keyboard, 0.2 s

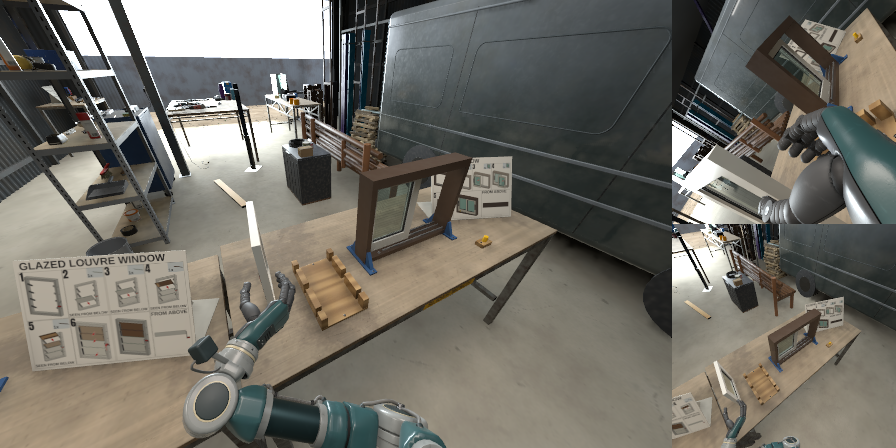R -162 399 339, -37 0 93, 93 0 37, 53, tips 15 12 124, 21 80 125, 4 81 125, -13 81 122, -28 83 110. Base. Head -8 35. Camera 630, 0 57 82, 100 0 0

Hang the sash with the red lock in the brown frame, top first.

> a9 w26 x8 thumb 0 1 0 index 0 -2 0 middle 0 -2 0 ring 0 -2 0 little 0 -2 0
